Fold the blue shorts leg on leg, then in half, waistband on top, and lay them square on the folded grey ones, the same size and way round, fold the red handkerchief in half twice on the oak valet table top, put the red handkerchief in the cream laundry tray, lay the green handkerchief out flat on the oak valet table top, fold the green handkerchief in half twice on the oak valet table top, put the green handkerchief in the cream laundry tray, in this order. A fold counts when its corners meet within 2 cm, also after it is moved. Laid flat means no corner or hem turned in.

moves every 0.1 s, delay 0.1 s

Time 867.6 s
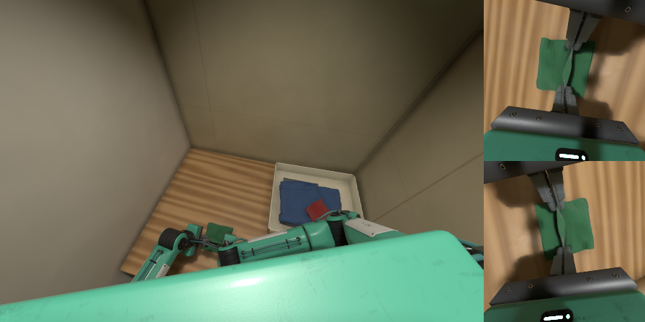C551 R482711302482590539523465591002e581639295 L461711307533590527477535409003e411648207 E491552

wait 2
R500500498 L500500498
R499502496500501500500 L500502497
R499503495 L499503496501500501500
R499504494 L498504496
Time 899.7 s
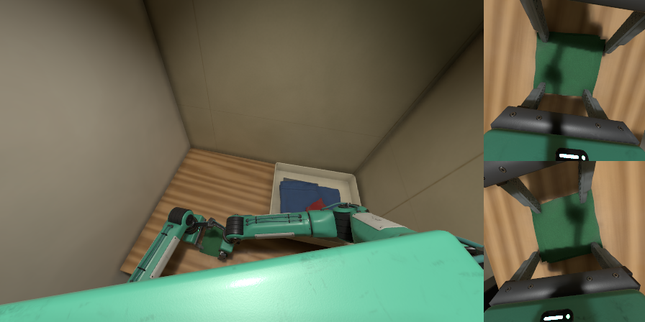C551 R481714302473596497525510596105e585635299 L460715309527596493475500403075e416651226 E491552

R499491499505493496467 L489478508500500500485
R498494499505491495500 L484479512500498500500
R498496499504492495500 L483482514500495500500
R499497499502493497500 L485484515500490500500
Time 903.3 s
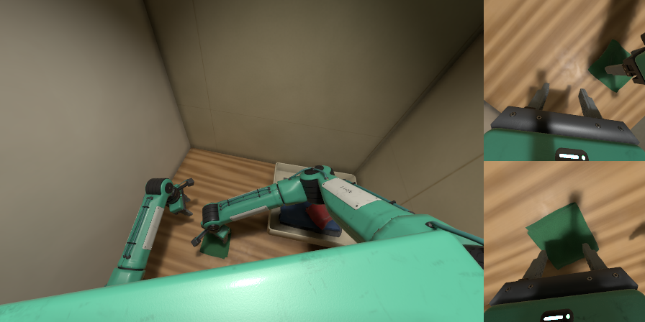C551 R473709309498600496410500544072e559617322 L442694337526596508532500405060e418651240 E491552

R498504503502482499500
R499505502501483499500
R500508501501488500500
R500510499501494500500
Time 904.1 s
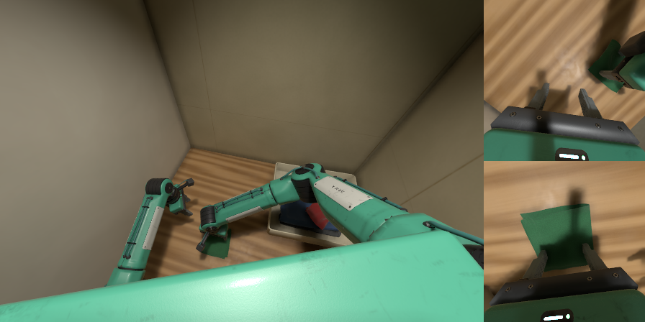C551 R472716310500600498402500521072e554617322 L442694337526596508532500405060e418651240 E491552

R501500499
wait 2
R501500499
R501502499
hold
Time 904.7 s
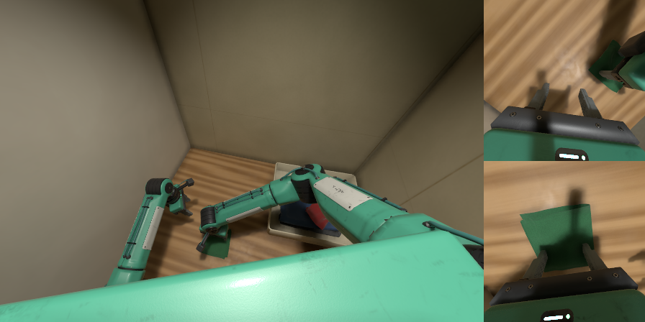C551 R472716310500600498402500521072e554617322 L442694337526596508532500405060e418651240 E491552

R501501499
hold
hold
R501501500
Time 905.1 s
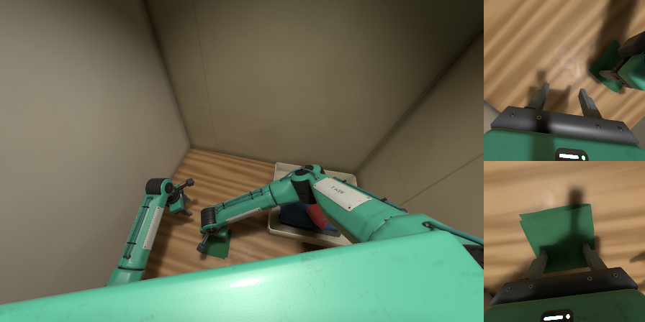C551 R472717310500600498402500521072e554617322 L442694337526596508532500405060e418651240 E491552

hold
R501500499
hold
R501501501
R502501502
R502500504500502500500
R503500506500503500500
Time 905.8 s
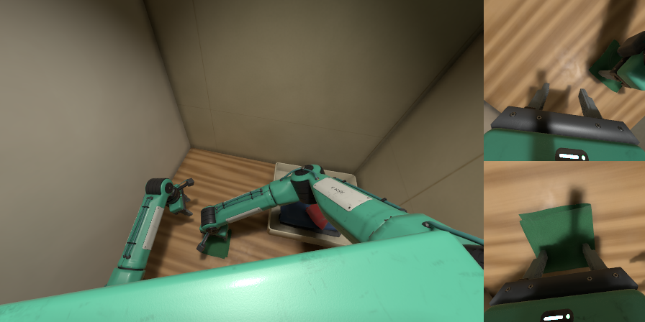C551 R472717310500600498402500521072e554617322 L442694337526596508532500405060e418651240 E491552

R503501507500505501500
R503501507500506501500
R503500506500508500500
R504500506500509500500
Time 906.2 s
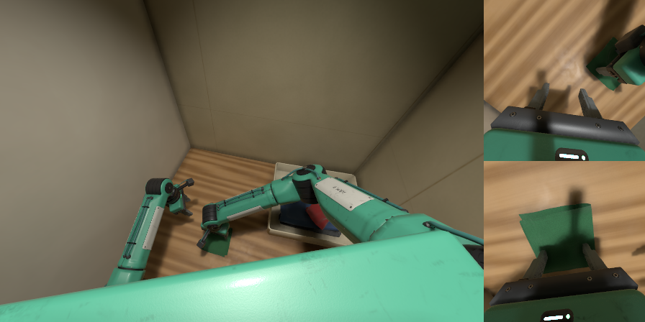C551 R473717313499600498404500528072e555617322 L442694337526596508532500405060e418651240 E491552

R504501506500511501500
R505501506501512501500
R505500505501514500500
R506501505500515500500
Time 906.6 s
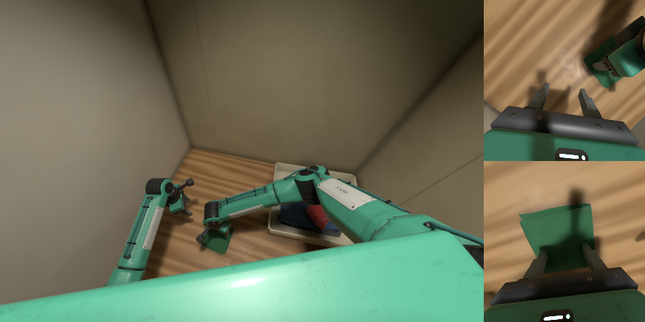C551 R474717316499600498409500542072e557618322 L442694337526596508532500405060e418651240 E491552

R506501504500517500500
R506501504500518500500
R506501503501518501500
R507501503501518501500
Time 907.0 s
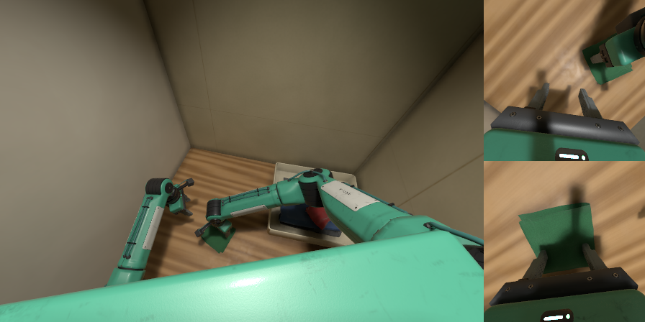C551 R476717318499600498422501562072e560620320 L442694337526596508532500405060e418651240 E491552

R507501503500519500500
R507501502500519500500
R507501502500519500500
R508501501501519501500
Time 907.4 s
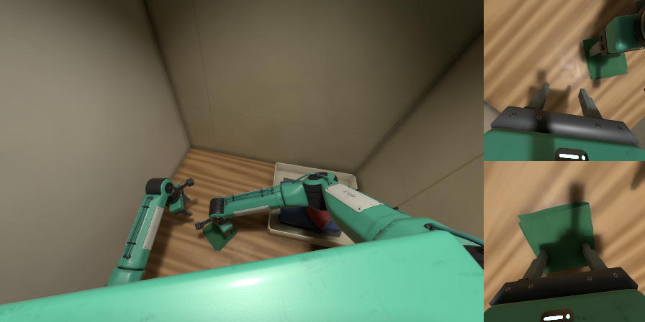C551 R479717320499600498440501580072e564622318 L442694337526596508532500405060e418651240 E491552

R508501501501519501500
R508501500500518500500
R508501500500518500500
R508501499501519500500
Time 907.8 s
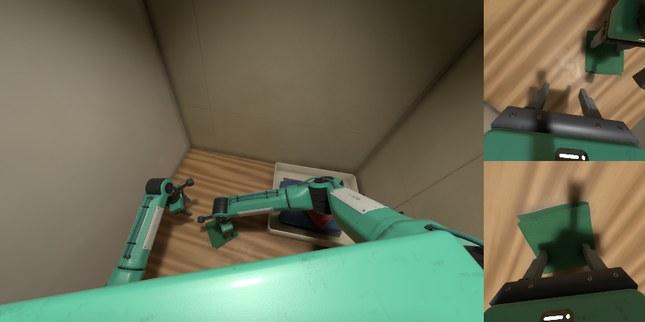C551 R482717321498600499467501594072e569625315 L442694337526596508532500405060e418651240 E491552

R508501499501519500500
R508501498500518501500
R508501498500518501500
R508501498501519500500
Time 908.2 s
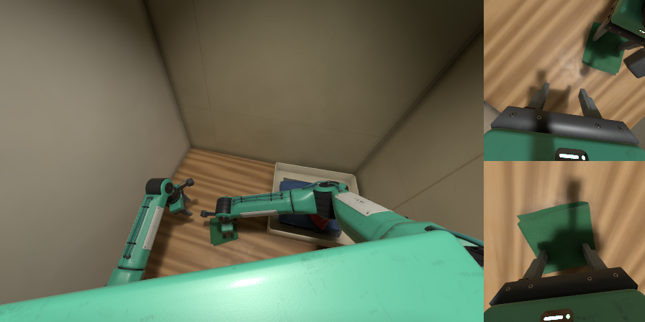C551 R485717321498600499489501599072e572627313 L442694337526596508532500405060e418651240 E491552

R507501497501519500500
R507501496501519500500
R507501496500518500500
R507501495500518500500
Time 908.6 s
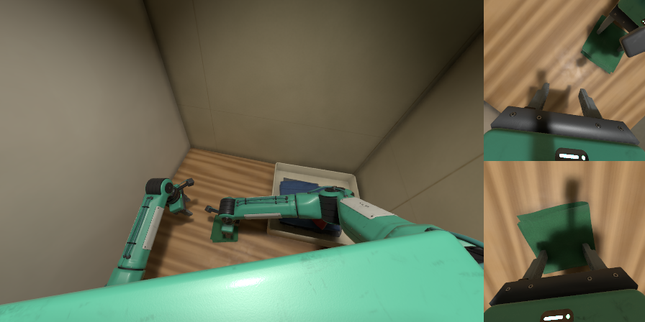C551 R488717320498600500520500598072e576630309 L442694337526596508532500405060e418651240 E491552

R507501495501519500500
R507501495501519500500
R507501495501518500500
R506501494500518500500
